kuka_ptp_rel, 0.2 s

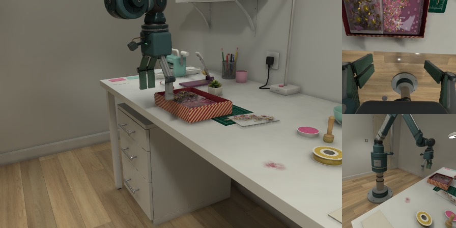R joints -55 41 141 1 89 9, 510 691 107, -1 3 -100, 72 -70 -2, 157. Torso joints 178. Camera 850 -271 379, -28 90 -33, 96 28 -2

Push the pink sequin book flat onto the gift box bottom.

PTP_REL {A1 -0.03, A2 -0.12, A3 0.09, A4 0.00, A5 -0.01, A6 0.03}
